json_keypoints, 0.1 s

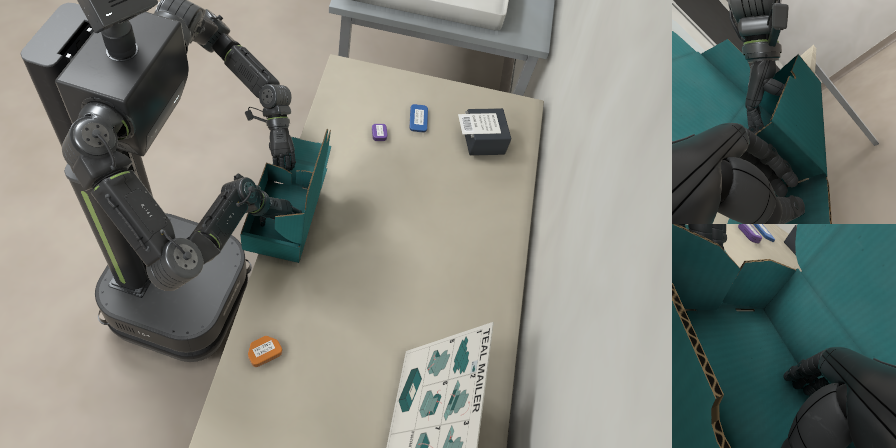R 412 -1 813, 2 1 -100, 85 52 3, 81, tips 13 -8 103, 18 88 105, 3 89 105, -11 90 102, -24 88 86. L 347 150 825, 13 -26 -96, -47 83 -30, 9, tips 12 -29 105, 18 -50 105, 3 -50 105, -10 -51 102, -23 -52 92. Base. Camera 794 -928 2373, -13 52 -84, 95 32 6
{"right": {"points": [409.4, -2.3, 933.3, 369.4, -27.4, 812.1, 454.9, 25.4, 814.6], "thumb": [12.9, -7.7, 103.2], "index": [17.8, 88.3, 104.5], "middle": [3.3, 89.1, 105.3], "ring": [-10.6, 90.0, 102.3], "little": [-23.7, 87.8, 85.8]}, "left": {"points": [331.0, 181.6, 939.6, 340.5, 162.1, 820.7, 353.9, 138.1, 829.2], "thumb": [12.3, -28.6, 104.8], "index": [17.7, -50.0, 105.3], "middle": [3.3, -49.9, 105.5], "ring": [-10.3, -50.7, 102.1], "little": [-23.1, -52.2, 91.7]}, "base": [0.0, 0.0, 0.000]}

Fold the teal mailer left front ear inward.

{"right": {"points": [410.1, -2.0, 926.9, 372.5, -25.1, 806.8, 448.0, 21.7, 807.0], "thumb": [12.4, -6.8, 103.6], "index": [17.8, 89.2, 104.5], "middle": [5.1, 81.1, 106.7], "ring": [-10.6, 90.5, 102.3], "little": [-23.7, 87.9, 85.9]}, "left": {"points": [355.0, 158.2, 941.0, 350.4, 144.2, 821.1, 360.3, 117.9, 827.2], "thumb": [12.1, -28.8, 104.6], "index": [17.6, -50.1, 105.8], "middle": [3.2, -50.0, 104.9], "ring": [-10.4, -50.1, 102.1], "little": [-23.2, -52.3, 91.7]}}
